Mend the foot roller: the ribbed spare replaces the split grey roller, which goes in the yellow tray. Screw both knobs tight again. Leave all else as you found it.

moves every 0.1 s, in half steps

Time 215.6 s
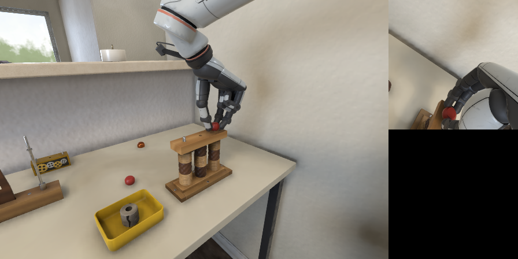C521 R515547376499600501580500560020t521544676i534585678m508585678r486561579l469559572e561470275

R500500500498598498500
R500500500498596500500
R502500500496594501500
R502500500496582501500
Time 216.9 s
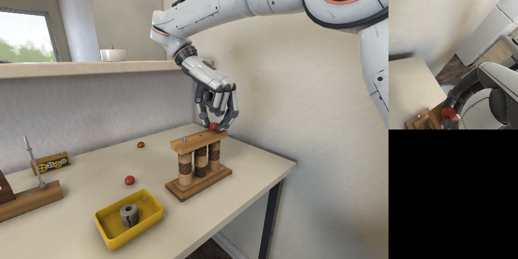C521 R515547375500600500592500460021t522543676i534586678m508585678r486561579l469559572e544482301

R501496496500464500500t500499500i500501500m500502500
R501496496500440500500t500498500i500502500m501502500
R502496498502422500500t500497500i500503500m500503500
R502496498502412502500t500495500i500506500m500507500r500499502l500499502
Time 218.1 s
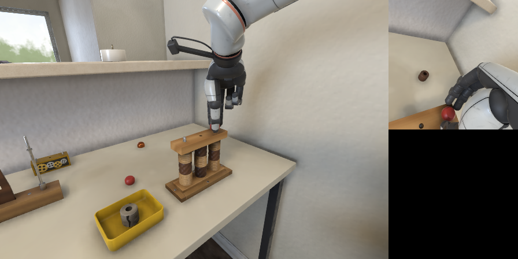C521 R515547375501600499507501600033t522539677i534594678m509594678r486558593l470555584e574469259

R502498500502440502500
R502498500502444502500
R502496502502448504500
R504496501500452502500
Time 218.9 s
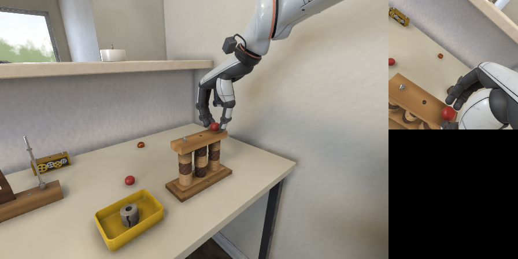C521 R515547375501600500438501578033t522539677i533594678m509594678r486558594l470555584e574469256

R500498502500450502500
R500498500498448502500
R502500500498442502500
R500500502498436500500
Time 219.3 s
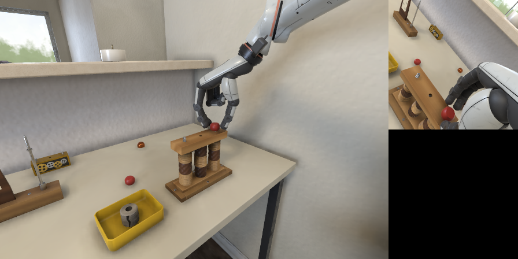C521 R515547375500600501412500547033t522539677i533594678m509594678r486558594l470555584e571469264

R500500502498432500500
R500500500498426500500
R500500500498418500500
R500500500496412501500
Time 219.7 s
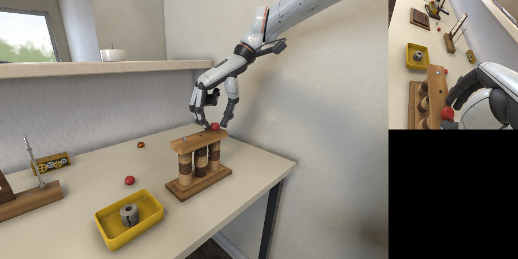C521 R515547376500600502401500484033t522539677i533594678m509594678r486558594l470555584e567471281

R500502498496410499500
R500502498496416499500
R500500498496432499500
R500500498496454499500
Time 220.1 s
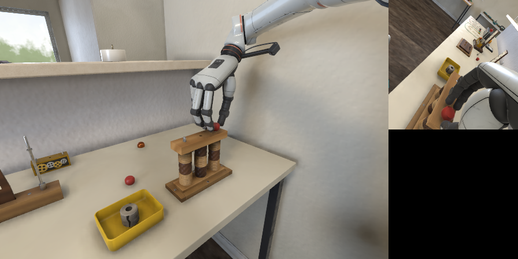C521 R515547376499600502423500436033t522539676i533594678m509594678r486558594l470555584e562477300

R502500498496478499500
hold
R502498498
hold
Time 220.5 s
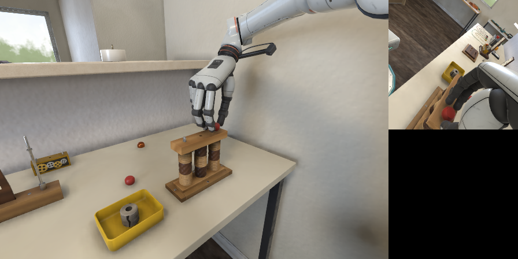C521 R515547376499600500430500429033t522539677i533594678m509594678r486558594l470555584e561479303

hold
hold
R502498498
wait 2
Rt500504500i500495500m500495500
R502498498500502500500t500505500
Ri500495500m500494500
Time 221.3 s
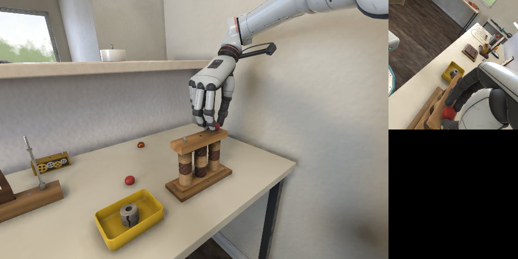C521 R515547375500600500429500429027t522542677i533590678m509590678r486558594l470555584e561479303

R502500498502502500500t500499500i500495500m500494500
R502500498502504500500i500495500m500495500
R502498498500506500500t500501500i500499500m500499500
R504498498500522500500t500509498i500497498m500497498r500500498l500500499
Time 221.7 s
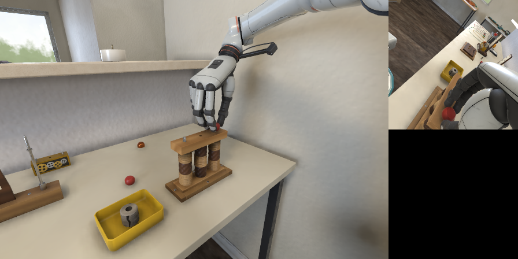C521 R515547375500600500427500432024t522541677i534587679m509586679r486558594l470555584e561478302

R504500498500544500500t501515496i499494497m500494496r500500496l501500496
R503498496500566500500t502518495i499492497m500492496r500500496
R501496496502582500500t503516496r500500496l501501496
R501496496502588502500t503516496r500500496l501501496
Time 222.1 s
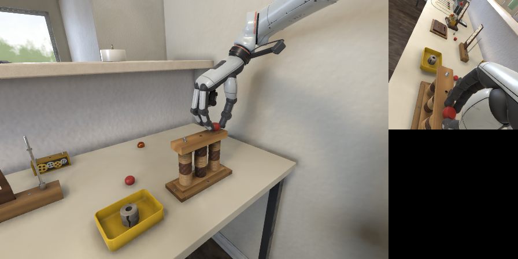C521 R515547375502600499402501480020t521544676i534586677m509586677r486557589l470556580e565473290

R501496496502588504500r500501496
R501494496502584502500r500501496l500501497
R499496496504576501500r500501496l500501497
R498496498504570501500
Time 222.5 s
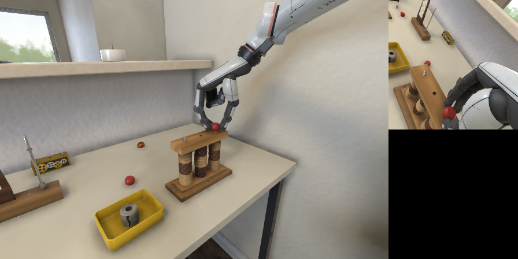C521 R515548375501600498408501539020t521544676i534586677m509586678r486558584l470557576e569469270

R499494496504566501500r499501496l500501497
R500494498504558501500
R498496498502552500500
R498496498502548500500t503516496i498492498r500502498l500501499
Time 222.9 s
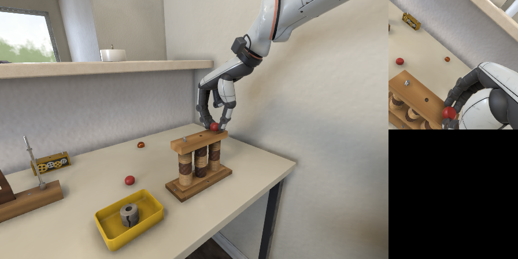C521 R515548375500600498430501571020t521544676i534586677m509586678r486559581l469558573e572469258

R498496498502548500500
R498496498502548500500
R498496498502548500500
R498496498502548500500
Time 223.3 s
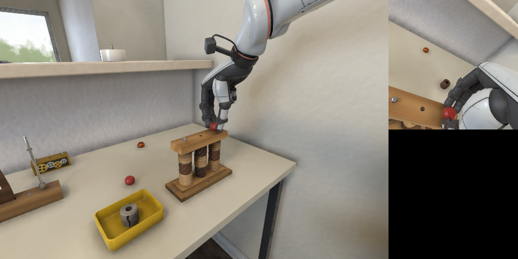C521 R515548375500600499460501592020t521545676i533586678m509586678r486560580l469559572e575470254

R498496498502548498500
R498498500500552498500
R498498500500558498500
R498496500502560498500
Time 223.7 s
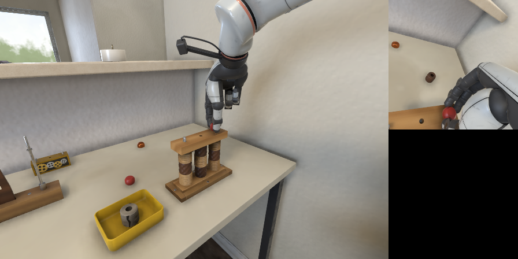C521 R515548375499600499504501600020t521545676i533586678m509586678r486560580l469559572e576470256

R498496500502566498500t504516495
R498498500500580498500
R498498502498594498500
R498498502498596498500
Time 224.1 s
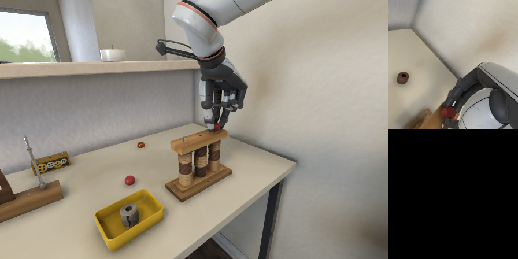C521 R515547375499600500563501578020t522545676i533587678m509586678r486560580l469559572e568469267

R500498502498598498500
R500498502498598498500
R500500502498598498500
R502500500498596498500
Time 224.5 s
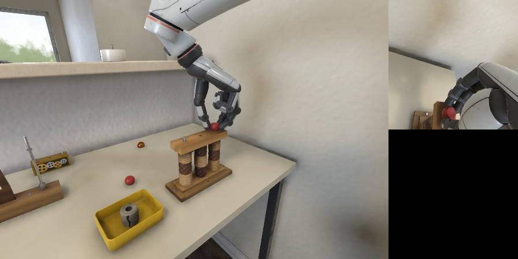C521 R515547375499600501599501515020t522544676i533587678m509586678r486560580l469559572e553473285

R502500500496594499500
R502500500496580501500
R502500500498562500500
R502500500498536500500
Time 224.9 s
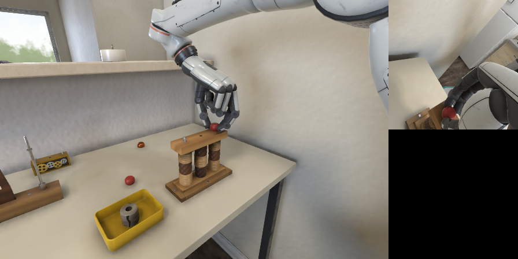C521 R515547375500600501593500462020t522545676i533587678m509586678r486560580l469559572e544481299

hold
hold
hold
R502498498t502513497i499493498m500494498
R502496498500496500500t501506499i500497499m500497499
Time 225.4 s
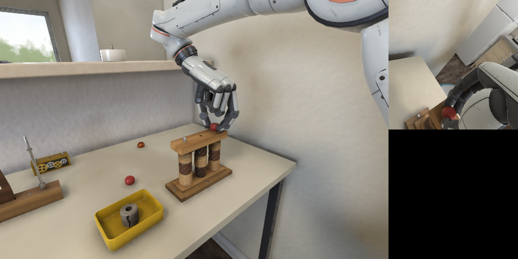C521 R515547375500600500592500460020t522544676i534587678m509586678r486560580l469559572e544482300

R502496498500476500500t500499500i500501500m500501500
R502498498500454500500
R501496496500434500500t500498500i500502500m500502500
R502496498502418500500t500498500i500502500m500502500
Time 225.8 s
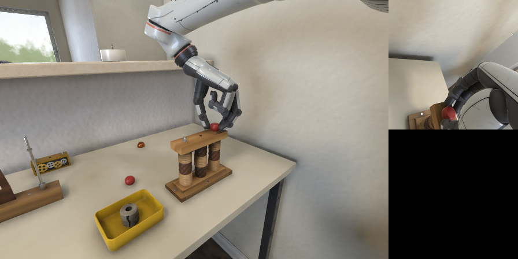C521 R515547375500600499600500499025t522542676i534589678m509588678r486560580l469559572e547478293

R502496498502408500500t500497500i500504500m500504500
R502496498502404500500
R502496498502404502500t500499500m500504500r500499502l501498503
R504496498502404502500i500501500r500499505l501497504
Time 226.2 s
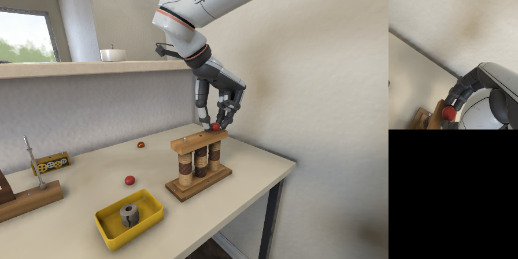C521 R515547375501600498575501566032t522540676i534593678m509592678r486560581l469558574e560471276

R504496499504402501500t499500500m500502500r500496507l501497508
R504496499504402503500r500498508l501499505
R504494498502410504500r500500506
R504494498502426502500r500500506l501500502
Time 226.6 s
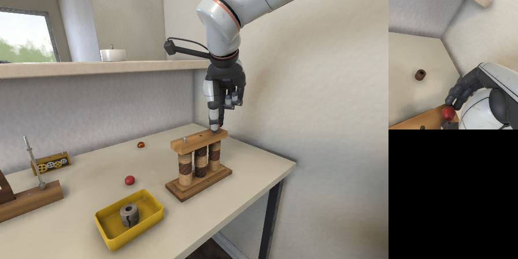C521 R515547375501600498514502599033t521539676i534593678m509594678r486558590l470556580e573469260

R502496500502438502500r500500503l500500502
R502498502502444504500r500500503l500500502
R504498501502448504500l500500503
R504496499502452502500r500500501
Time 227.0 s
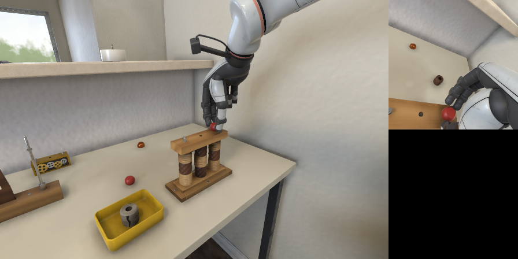C521 R515547375501600499477501597033t521539676i534593678m509594678r486558593l469556583e576470254

R502498500502452502500
R502500502500452502500
R502500502500452502500
R500498500500452502500
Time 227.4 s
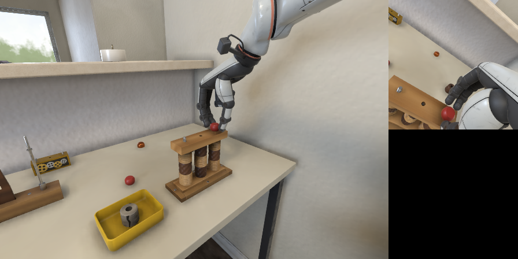C521 R515547375501600500443501582033t521539676i534593678m509594678r486557594l469556584e574470255

R500498500500450502500
R500498500498450502500
R500498502498446502500
R500500502498440500500
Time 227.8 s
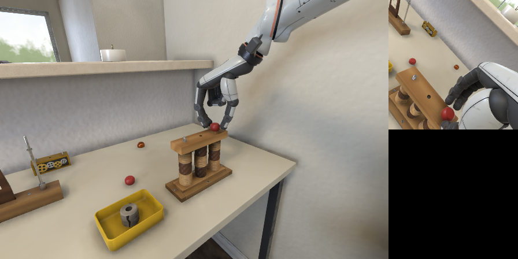C521 R515547376501600501413500549033t521539676i534593678m509594678r486557594l469556584e571469262

R502502500498436500500
R502500500498430500500
R500500500498422500500
R500500500496416501500
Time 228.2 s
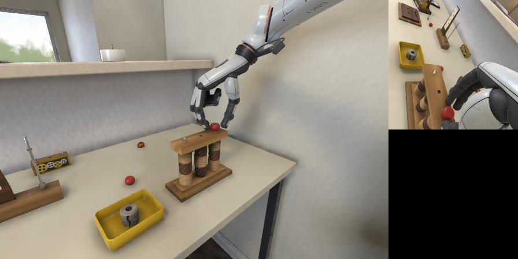C521 R515547375501600502400501495033t521539676i534593678m509594678r486557594l469556584e568470278

R500500500496414499500
R500500498496412499500
R500502498496420499500
R500502498496436499500
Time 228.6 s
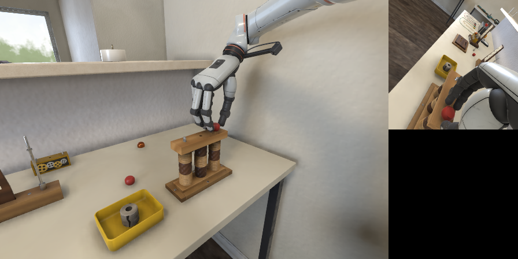C521 R515547376499600502422501438033t521539676i534593678m509594678r486557594l469556584e563476297

R500500498496462499500
R500498498496484499500
hold
hold
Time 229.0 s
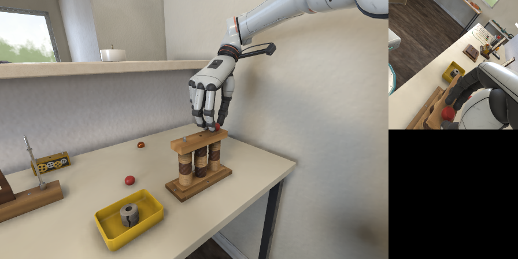C521 R515547375500600500430500428033t521539676i534593678m509594678r486557594l469556584e561479303

Ri500499500m500499500
R502500498500502500500t500505500i500494500m500495500
hold
R502498498500504500500i500494500m500495500
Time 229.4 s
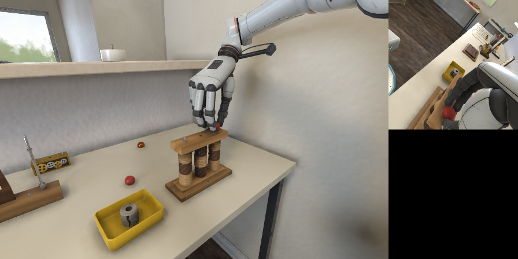C521 R515547375500600500429500429025t521542677i534588678m509589678r486557594l469556584e561479303

R502498498t500499500i500494500m500495500
R501500496500502500500i500499500m500495500
R502500498500506500500t500501500i499497499m500499500
R502498498500524500500t501509498i499495498m500498498r500500499l501500499
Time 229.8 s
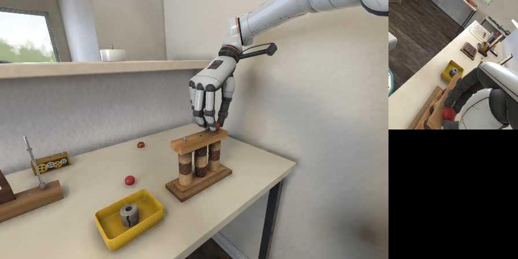C521 R515547375500600500427500432024t521541677i534587679m509586678r486557594l469556584e561478302

R504498498500544500500t501514497i499493498m500496498r500500496l501501496
R503498496502566500500t502515496i499492498m500494497
R501496496502582500500t503516495i498491497m499493497r500500496l501501496
R501496496502588502500t503517495i498491497m499492497r500500496l501501497
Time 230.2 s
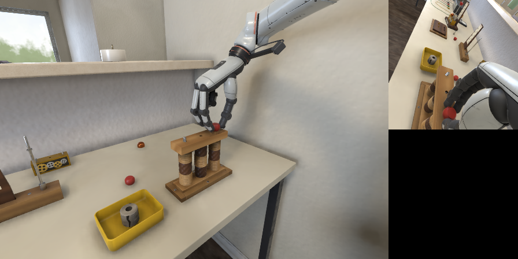C521 R515548375502600499402501480020t520544676i534585678m509586677r486557589l470557580e565473290

R500496498502586504500r500500496l501501497
R500494498504584501500r500501496l500501497
R499494496504576501500r499501496l500500497
R499494496504570501500r499501496l500501497
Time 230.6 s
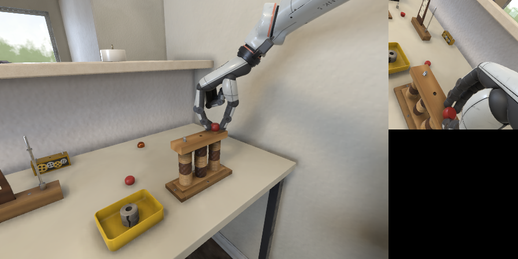C521 R515548375501600498408501539020t520544676i534585678m508586678r486558584l470558576e569469270

R500494498504564501500
R500494498504558501500r500501497l500501497
R500496498502552500500
R500496498502550500500r500502498
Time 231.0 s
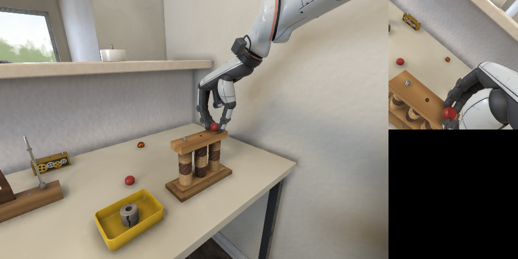C521 R515548375500600498433501574019t520544676i534585678m508586678r486559580l469559572e572469258

R500496498502548500500
R500496498502548500500
R498496498502548498500
R498496498502548498500
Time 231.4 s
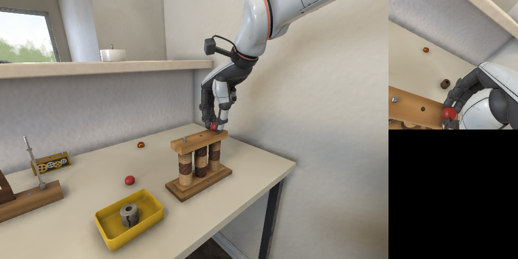C521 R515548375500600499464501593019t520545676i534585678m508586678r486560580l469559572e575470254

R498496498502548500500
R500496498500550500500
R500496500500556498500
R498496500500560498500t505516496r499501499
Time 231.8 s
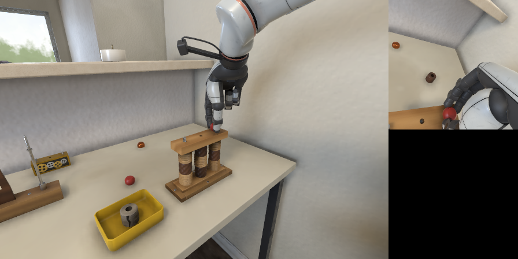C521 R515548375499600499498501600019t520545676i534585678m508586678r486560580l469559572e576470256

R498496500500566498500
R498498500500582498500
R498498500500594498500
R498498500498596498500
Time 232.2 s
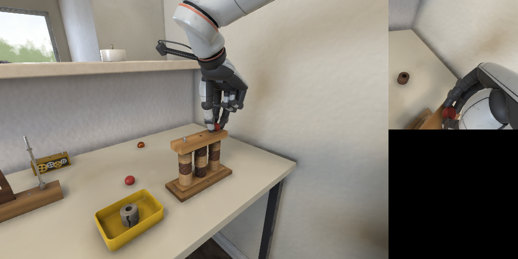C521 R515548375498600501563500578019t521545676i534585678m508586678r485561579l469559572e569469266

R500498500498598498500
R500498502498598498500
R500498500496598499500
R500498500496598499500
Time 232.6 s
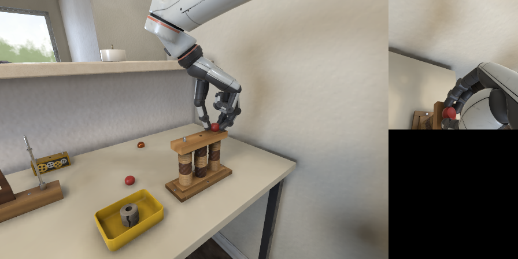C521 R515548375499600501597501524020t521545676i534585678m508585678r485561579l469559572e553473284

R500500500496594499500
R500500500498580500500
R500500498498560500500
R500500498498536500500t502516496i498490497
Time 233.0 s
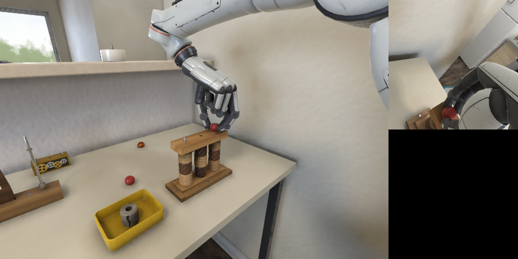C521 R515548375500600501594500465019t522545676i534586678m508585678r485561579l469559572e544481299

R500500498498514500500
hold
hold
R500498498t501514496i498491497m500494497
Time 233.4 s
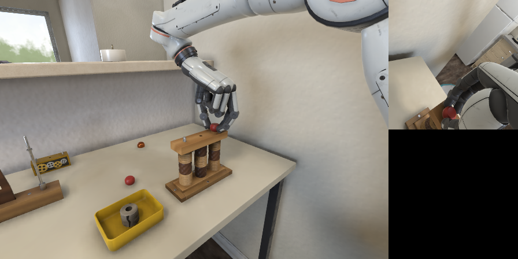C521 R515548375500600501591500460019t522545676i534586678m508585678r485561579l469559572e544482300

R502496498498494500500t500506499i499496499m500497499
R501496496500476500500t500499500i500501500m500501500
R501496496500456500500t500499500
R501496496500432500500t500499500i500502500m500502500
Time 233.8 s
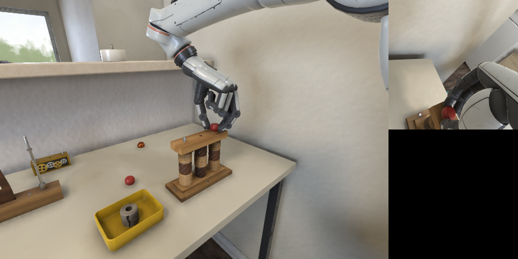C521 R515548375500600499599500483024t522542677i535588679m508587678r485561579l469559572e545479297

R502496498502414500500t500499500i500502500m500502500
R502496498502404502500t500496500i500505500m500505500r500500501l500500501
R502496498502402502500t499495500i500506500m500506500r501496504l500499502
R502496498502402502500t499497500i499504500r500497509l501497508
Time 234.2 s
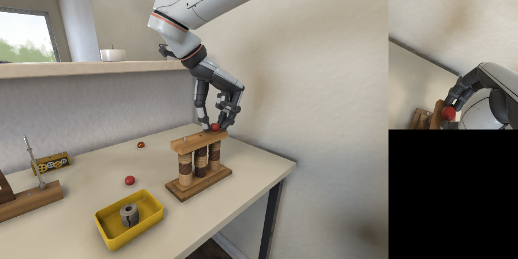C521 R515548375500600498585501552033t521538677i534593679m508592678r486558582l468558574e556472280

R502494500504402501500t500500499r500499506l501498505
R504494499504402501500t500501500r500500504l501498508
R504496499504400501500t500501500m501500500r500500503l501499506
R502496500504410501500
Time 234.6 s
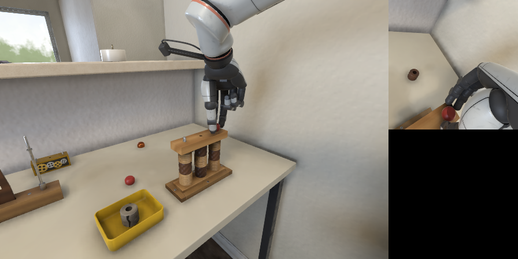C521 R515548375501600498527501596034t521539677i534594679m509594678r486557589l470555583e571469263

R502496500502428504500r500500503
R502496500502438504500r500500503
R502496500502442504500r500500503
R502496500502448502500
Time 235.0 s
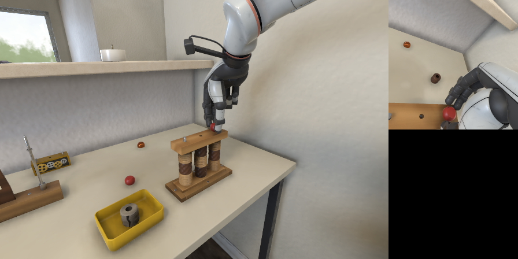C521 R515548375501600498485502599033t521539677i533594679m509594678r486557592l470555584e576470255

R502496502502452502500
R502498502502452502500
R502500502502452502500
R502500500500452502500
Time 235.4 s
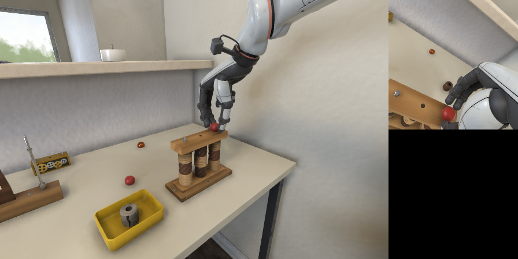C521 R515547375501600500450501587033t521539677i533594679m509594678r486557593l470555584e575470255

R502498500500450502500
R500498502500450502500
R500498502500450502500
R500498502498446502500
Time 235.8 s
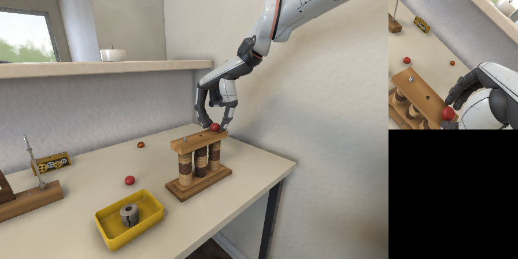C521 R515547375501600500418501558033t521539677i533594679m509594678r486557593l470555584e572469260

R500500500498440502500
R500500500498436502500
R500500502498428500500
R500500502498422500500
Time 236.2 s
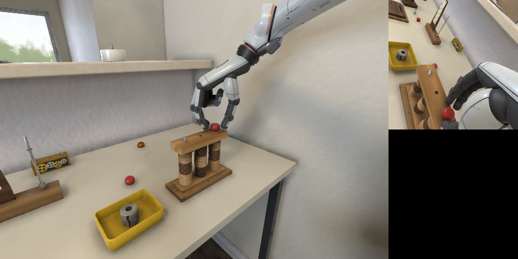C521 R515547375501600501400501510033t521539677i533594679m509594678r486557593l470556584e569470274

R502502500498416500500
R502500500498412500500
R500500500498412498500
R500502498496422499500
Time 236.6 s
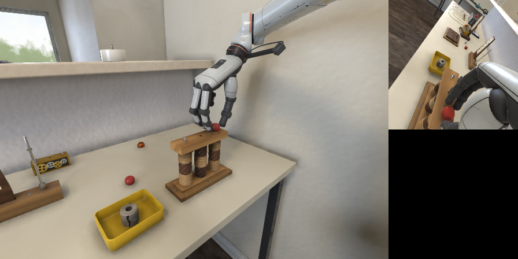C521 R515547375500600502415501447033t521539677i533594679m509594678r486557593l470556584e564474294

R500502498496438499500
R500500498496462499500
hold
hold
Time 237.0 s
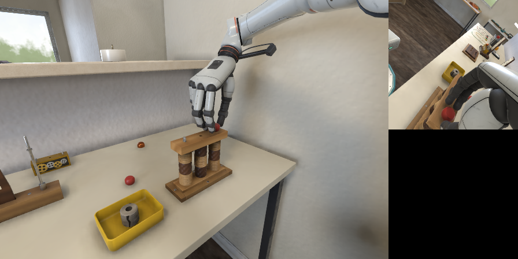C521 R515547375499600500430500429033t521539677i533594679m509594678r486557593l470555584e561479302

R502498498500500498500
hold
Rt500501500i500497499m500499500
Rt500505500i500493499m500495500
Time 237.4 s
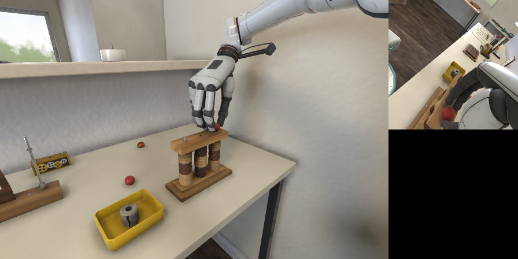C521 R515547375500600500430500429032t521540677i533592678m509593678r486557593l470555584e561479303

R502500500500502500500
R502500500500504500500t500505500i500496500m500495500
Rt500499500i500501500m500495500
R502498498500502500500m500495500
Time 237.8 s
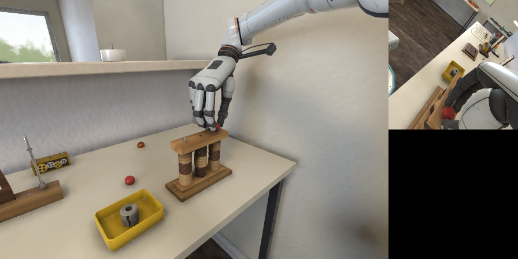C521 R515547375500600500428500430024t521543677i534588678m509588678r486557593l470555584e561479303

R502500498500504500500t500503499i500499500m500499500
R502500498500518500500t501510498i500496499m499497498r500500498l500500498
R503498496500538500500t501513497i499494499m499496497r500500496l501500496
R503498496500560502500t501513497m499494497r500500496l501501496
